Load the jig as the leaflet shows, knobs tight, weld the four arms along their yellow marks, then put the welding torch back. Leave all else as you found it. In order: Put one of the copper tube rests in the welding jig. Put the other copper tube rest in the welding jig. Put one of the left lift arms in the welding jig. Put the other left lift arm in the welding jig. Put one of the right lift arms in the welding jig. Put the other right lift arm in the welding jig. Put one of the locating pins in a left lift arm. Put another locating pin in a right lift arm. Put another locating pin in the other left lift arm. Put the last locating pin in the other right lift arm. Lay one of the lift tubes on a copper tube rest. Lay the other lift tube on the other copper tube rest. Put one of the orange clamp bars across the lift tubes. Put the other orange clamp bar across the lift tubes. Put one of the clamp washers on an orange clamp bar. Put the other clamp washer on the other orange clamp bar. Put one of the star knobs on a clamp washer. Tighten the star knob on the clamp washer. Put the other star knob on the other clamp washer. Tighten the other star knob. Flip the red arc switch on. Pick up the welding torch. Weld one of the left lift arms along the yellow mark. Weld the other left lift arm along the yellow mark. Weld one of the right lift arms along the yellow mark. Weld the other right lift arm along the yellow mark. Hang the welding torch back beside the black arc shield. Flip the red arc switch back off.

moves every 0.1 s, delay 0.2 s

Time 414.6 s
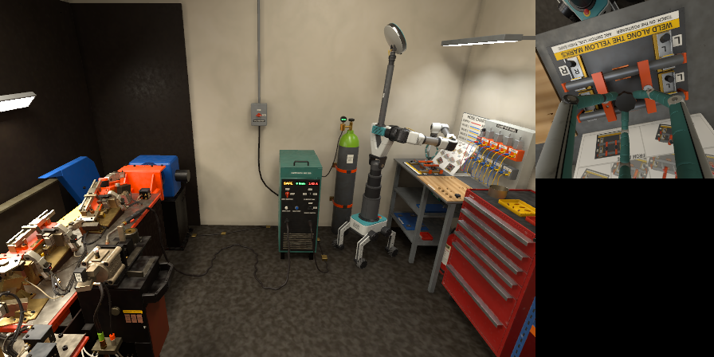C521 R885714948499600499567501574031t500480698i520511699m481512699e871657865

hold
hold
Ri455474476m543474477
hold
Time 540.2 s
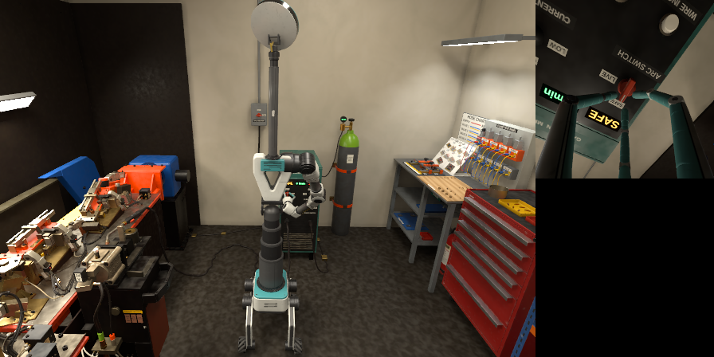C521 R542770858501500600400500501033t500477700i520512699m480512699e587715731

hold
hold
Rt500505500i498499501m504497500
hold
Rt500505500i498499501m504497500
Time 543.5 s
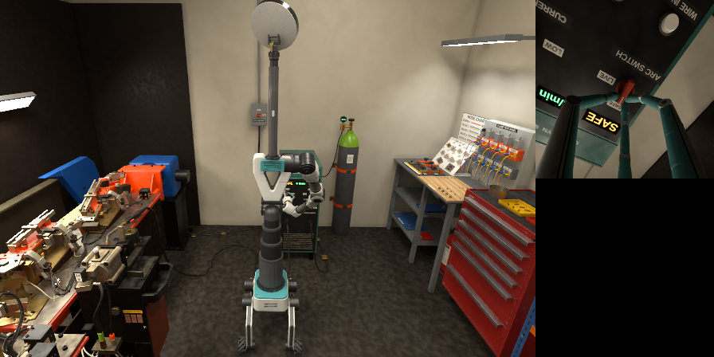C521 R542770859501500600400501501006t500482699i505503698m496503699e586715732

hold
hold
R503498502500500515500t500526490
R506497503501500531500
R508498503501500544500
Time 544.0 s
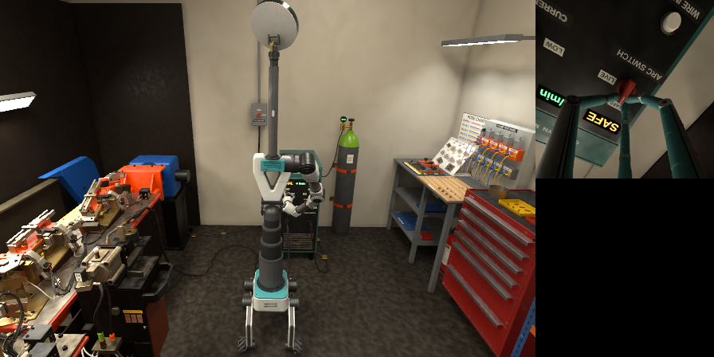C521 R542770859501500600400500501004t500483698i504502698m498502698e586715732

R509499503501500548500
R508499503500500550500i469482483
R507500503500500550500
R507501503501500550500e501497503
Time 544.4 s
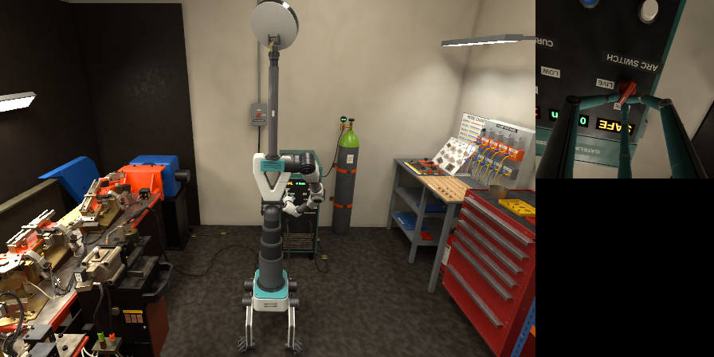C521 R544770859502500600407464501003t500483698i504502698m497502698e587716731

R506502503501500550500
R505503503501500550500
R505503503501500550500
R504504503501500550500
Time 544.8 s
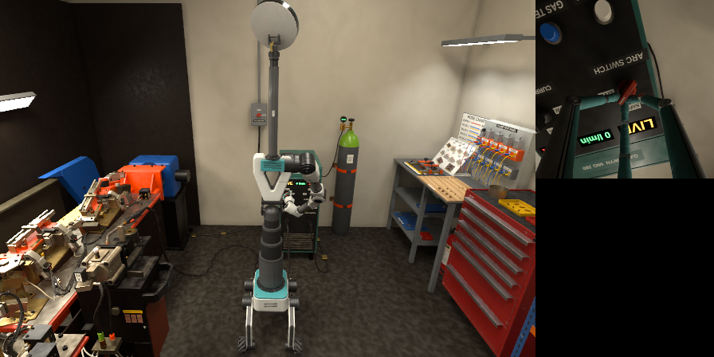C521 R546771859502500600444417501003t500484698i504502697m497502698e588715730

R502504503501500548500
R501503503501500535500
R500500503
hold
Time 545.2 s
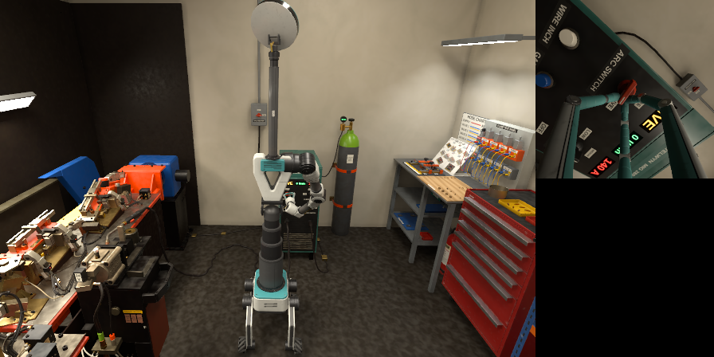C521 R548773859502500600494400500003t500484698i504502697m497502698e587716730

Rt500526490
R498499503500499502500
hold
hold
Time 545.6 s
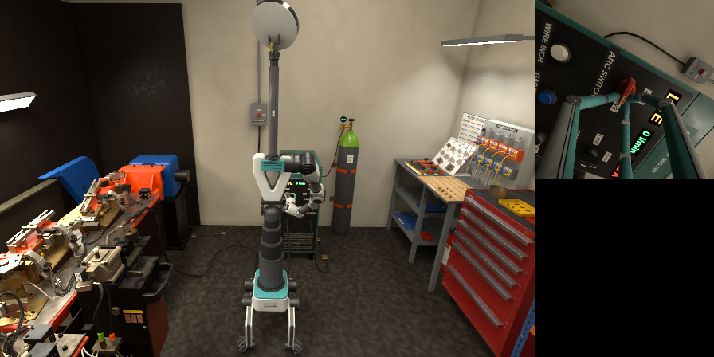C521 R548773859502500600505400500004t500484698i506502698m499503698e587716730

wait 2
Rt500523491i472485485m526483484
Rt500510497i489495495m508494494
Rt500495500i510506501m486506500
R497498503t500490501i517510502m479510501
Rt500488502i518510503m481509502
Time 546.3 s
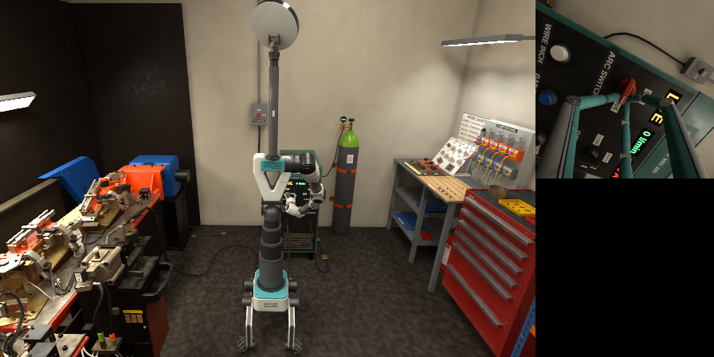C521 R548773859501500600505400500005t500484698i506503697m498504698e587716730

Ri520510504
Rt500499501i518509505m497501501
Rt500501500i517509505
Ri516508505
